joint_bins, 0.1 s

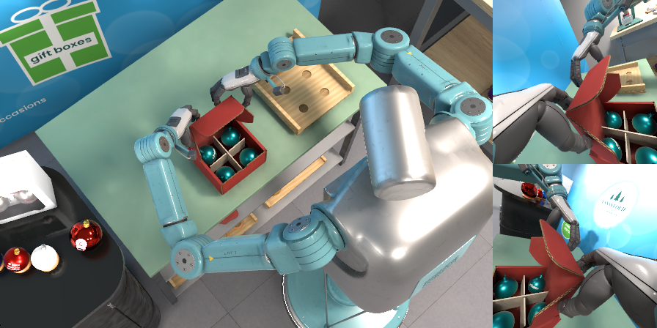R joints 79 11 -78 75 75 -45 13, 547 105 207, -11 28 -95, 63 76 16, 57, tips 14 10 124, 23 82 125, 7 83 125. L joints 46 44 -26 90 85 -72 -21, 540 237 208, -8 -29 -95, -71 68 -15, 57, tips 14 -10 124, 21 -82 125, 4 -82 125. Torso joints 292. Base. Camera -113 542 1736, 30 -22 -93, -60 -80 0

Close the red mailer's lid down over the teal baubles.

127 128 128 130 125 130 129 151 128 128 128 128 128 128 128 128 128 126 128 129 130 128 130 129 149 128 128 128 128 128 128 128 128 128 128 128 128 128
